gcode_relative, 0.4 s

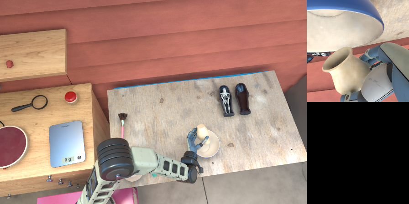R 524 -647 890, 56 -79 25, 70 29 -65, 52, tips 12 9 105, 18 74 105, 3 74 105, -11 72 102, -23 69 92. Camera 248 -341 2026, 39 -7 -92, -14 -99 2

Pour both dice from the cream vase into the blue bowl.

G91 G1 X-6.7 Y-13.3 Z-11.0 A13.5 B-7.0 C-4.3 S37.0
